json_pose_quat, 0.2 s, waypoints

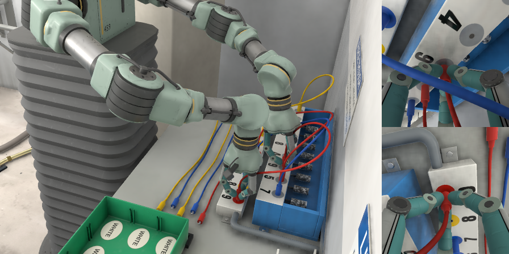R 553 -203 60, 1 0 -100, -77 64 -1, 7, tips 0 -11 145, 11 6 145, -10 5 145. L 644 -84 109, 26 -12 -96, 42 91 0, 7, tips 0 11 145, 10 -6 145, -11 -5 145. Base. Camera 675 -996 730, -27 81 -52, 94 33 4
{"right": {"position": [0.553, -0.203, 0.060], "rotation": [0.005, -0.423, 0.906, -0.003], "gripper": 0.007, "thumb": [0.000, -0.011, 0.145], "index": [0.011, 0.006, 0.145], "middle": [-0.010, 0.005, 0.145]}, "left": {"position": [0.644, -0.084, 0.109], "rotation": [0.140, 0.213, 0.966, -0.033], "gripper": 0.007, "thumb": [0.000, 0.011, 0.145], "index": [0.010, -0.006, 0.145], "middle": [-0.011, -0.005, 0.145]}, "base": [0.000, 0.000, 0.000]}

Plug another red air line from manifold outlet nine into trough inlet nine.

{"right": {"position": [0.551, -0.203, 0.038], "rotation": [0.000, -0.424, 0.906, -0.001], "gripper": 0.013, "thumb": [0.000, 0.009, 0.133], "index": [-0.015, -0.009, 0.125], "middle": [0.015, -0.009, 0.126]}, "left": {"position": [0.643, -0.084, 0.086], "rotation": [0.139, 0.212, 0.967, -0.034], "gripper": 0.013, "thumb": [0.000, -0.009, 0.133], "index": [-0.015, 0.009, 0.125], "middle": [0.015, 0.008, 0.126]}}
